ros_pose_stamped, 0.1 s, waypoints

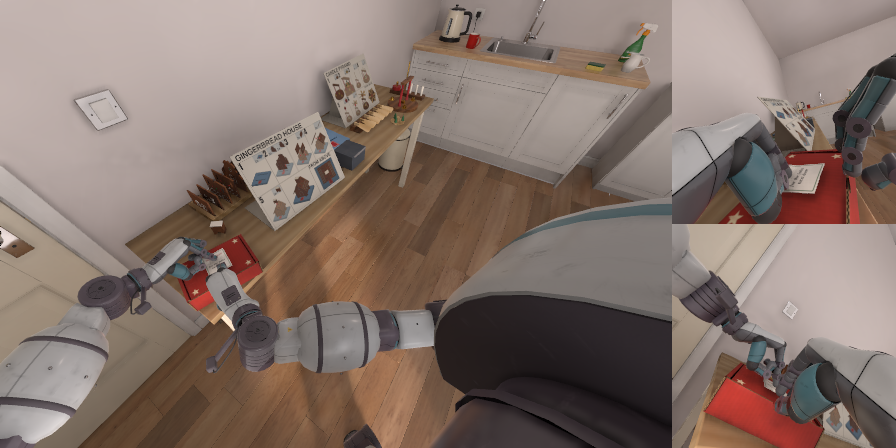R 587 19 871, 68 2 -73, 73 -3 68, 2, tips 22 47 154, 30 69 155, 5 69 154. L 707 23 857, 4 -65 -76, -54 63 -56, 0, tips 29 -54 100, 26 -59 153, 8 -54 93. Base. Camera 135 -46 1507, 53 -38 -76, -58 -81 0
right_pose: {position: {x: 0.5872, y: 0.0191, z: 0.8715}, orientation: {x: 0.666, y: 0.651, z: 0.268, w: 0.248}}
right_gripper: {position: 0.0016}
right_thumb: {thumb_x: 0.0219, thumb_y: 0.0472, thumb_z: 0.1536}
right_index: {index_x: 0.0297, index_y: 0.0690, index_z: 0.1548}
right_middle: {middle_x: 0.0054, middle_y: 0.0694, middle_z: 0.1543}
left_pose: {position: {x: 0.7073, y: 0.0227, z: 0.8569}, orientation: {x: 0.270, y: -0.899, z: 0.336, w: 0.077}}
left_gripper: {position: 0.0000}
left_thumb: {thumb_x: 0.0291, thumb_y: -0.0538, thumb_z: 0.1000}
left_index: {index_x: 0.0259, index_y: -0.0588, index_z: 0.1533}
left_middle: {middle_x: 0.0082, middle_y: -0.0541, middle_z: 0.0933}
base: {forward: 0.0000, left: 0.0000, turn_left: 0.000}

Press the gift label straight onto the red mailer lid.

right_pose: {position: {x: 0.5751, y: 0.0277, z: 0.8395}, orientation: {x: 0.625, y: 0.643, z: 0.320, w: 0.305}}
right_gripper: {position: 0.0000}
right_thumb: {thumb_x: 0.0217, thumb_y: 0.0518, thumb_z: 0.1526}
right_index: {index_x: 0.0297, index_y: 0.0654, index_z: 0.1538}
right_middle: {middle_x: 0.0055, middle_y: 0.0669, middle_z: 0.1543}
left_pose: {position: {x: 0.7099, y: 0.0232, z: 0.8636}, orientation: {x: 0.272, y: -0.900, z: 0.331, w: 0.077}}
left_thumb: {thumb_x: 0.0292, thumb_y: -0.0548, thumb_z: 0.0997}
left_index: {index_x: 0.0269, index_y: -0.0498, index_z: 0.1493}
left_middle: {middle_x: 0.0083, middle_y: -0.0541, middle_z: 0.0931}
base: {forward: 0.0000, left: -0.0001, turn_left: 0.000}
